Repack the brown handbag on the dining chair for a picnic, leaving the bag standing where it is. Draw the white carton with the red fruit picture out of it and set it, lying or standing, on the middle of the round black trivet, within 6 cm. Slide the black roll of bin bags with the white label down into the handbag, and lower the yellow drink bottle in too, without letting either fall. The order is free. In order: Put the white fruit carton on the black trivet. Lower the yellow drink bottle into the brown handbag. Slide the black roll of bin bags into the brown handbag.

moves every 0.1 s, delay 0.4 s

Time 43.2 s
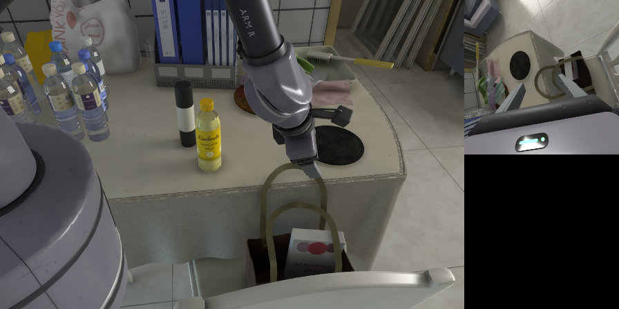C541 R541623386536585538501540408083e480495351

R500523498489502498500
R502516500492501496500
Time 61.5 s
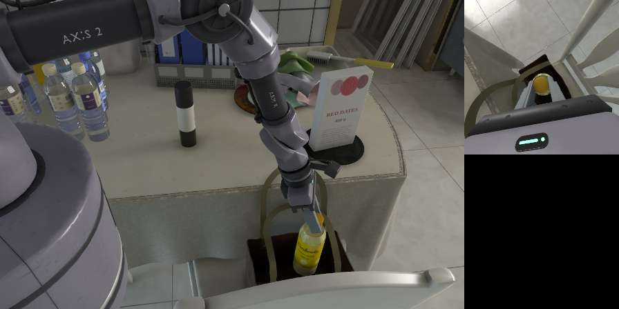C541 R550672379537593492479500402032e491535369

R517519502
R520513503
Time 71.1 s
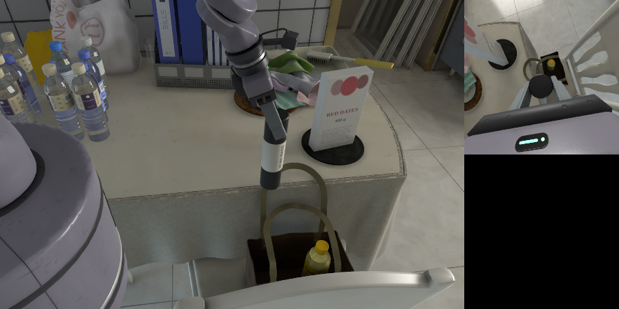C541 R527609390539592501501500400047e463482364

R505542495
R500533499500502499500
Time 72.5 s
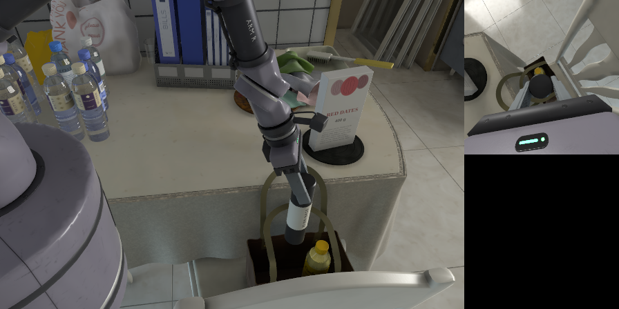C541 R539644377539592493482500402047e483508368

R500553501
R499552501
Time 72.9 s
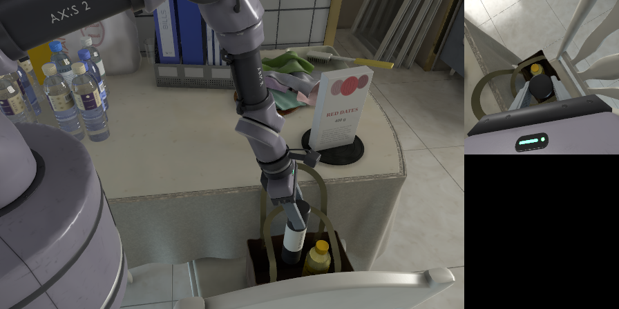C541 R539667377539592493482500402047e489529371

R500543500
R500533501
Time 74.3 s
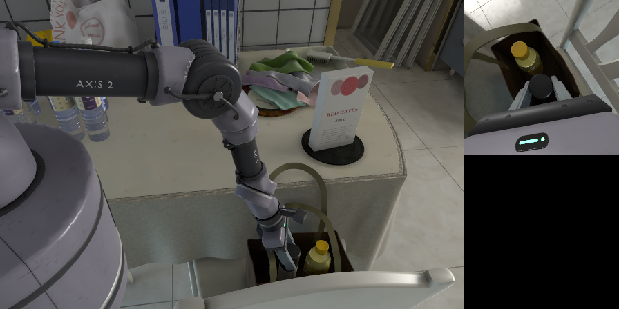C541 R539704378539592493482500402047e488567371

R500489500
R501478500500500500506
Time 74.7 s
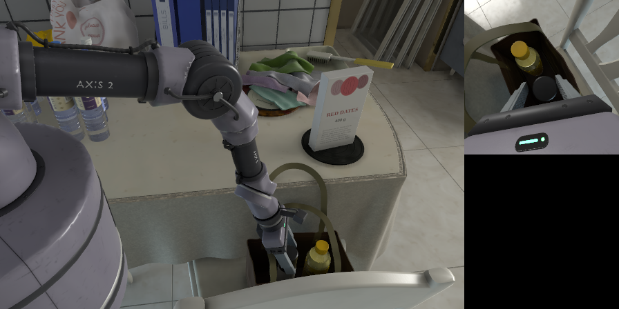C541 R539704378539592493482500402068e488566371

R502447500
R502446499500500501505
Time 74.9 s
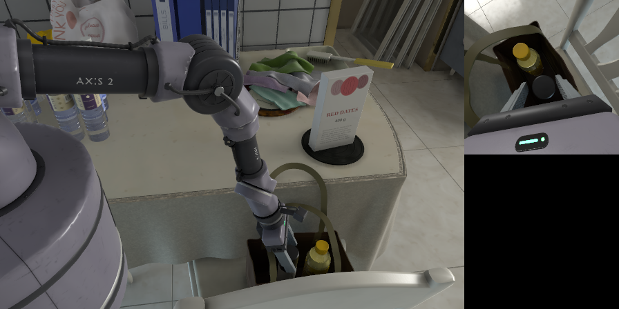C541 R539700378539592493482500402074e489562371

R501445499
R500446499499500501504
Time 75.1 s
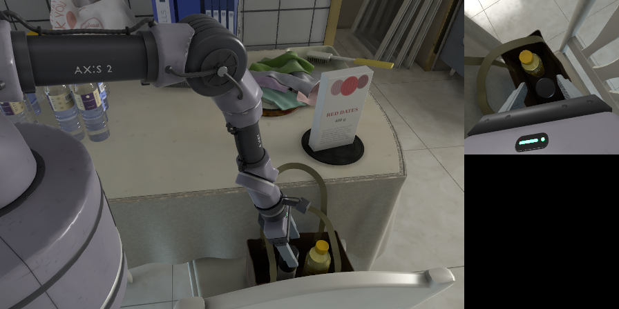C541 R540689378540592493482501402079e490551371

R500448499
R499451499
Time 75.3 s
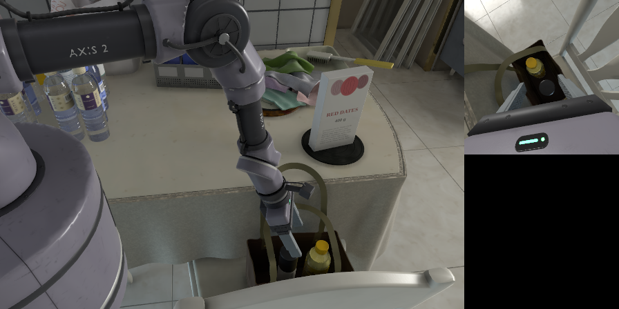C541 R540678378540592494482501402084e490540371

R499462498
R499475499
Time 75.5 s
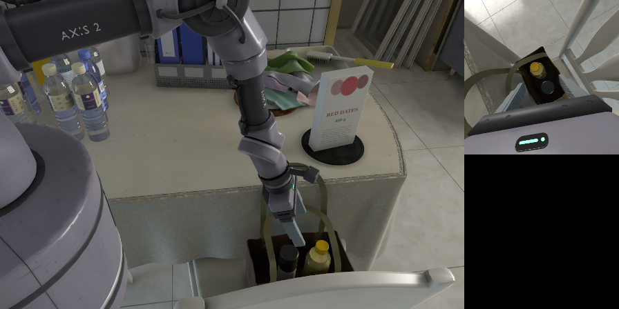C541 R541666378540592494483501402088e489528370

R499489499
R499497499
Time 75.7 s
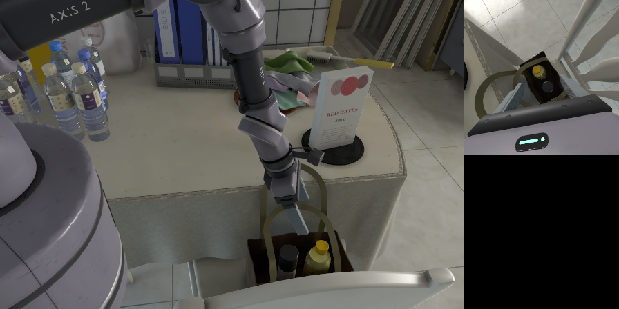C541 R541657378540592493483500402088e488523370

hold
hold
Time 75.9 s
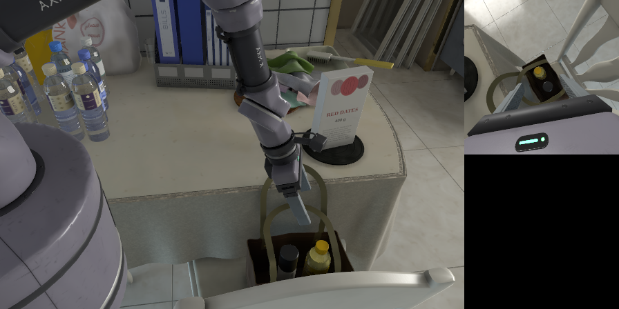C541 R541649378539592493483500402088e485513368

hold
hold
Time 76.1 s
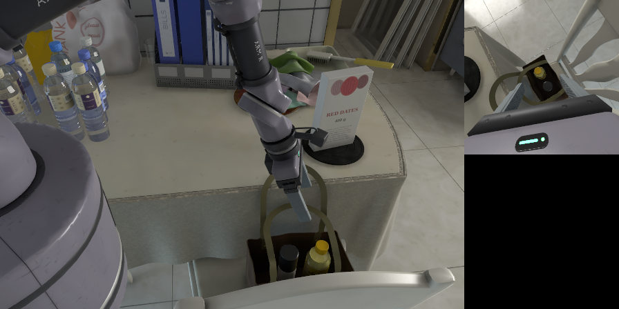C541 R540648378539592493482500402088e484513368

hold
hold
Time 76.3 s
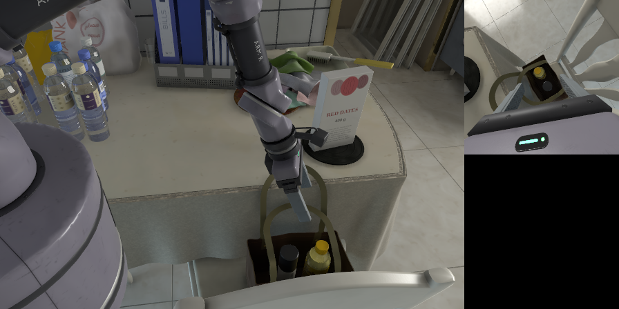C541 R540648378539592493482500402088e484512368

hold
hold
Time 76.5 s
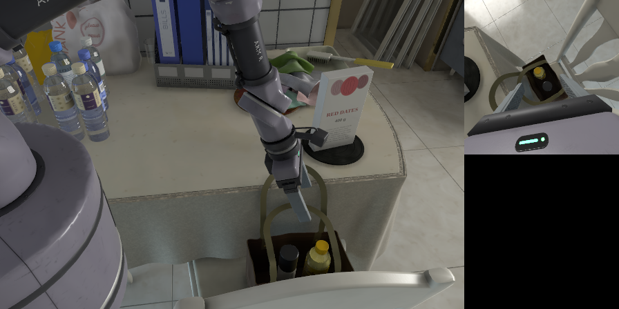C541 R540648378539592493482500402088e484512368

hold
hold
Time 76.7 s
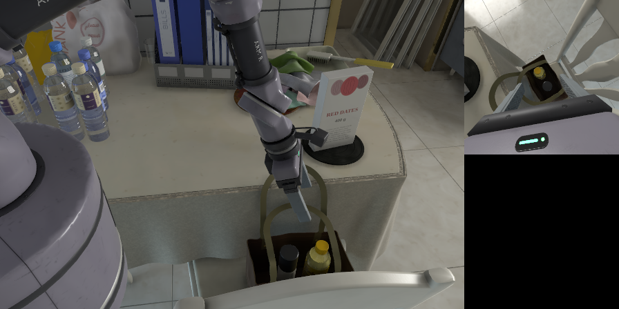C541 R540648378539592493482500402088e484512368

hold
hold
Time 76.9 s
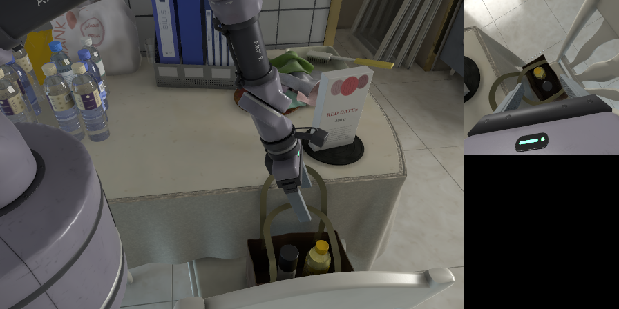C541 R540648378539592493482500402088e484512368

done
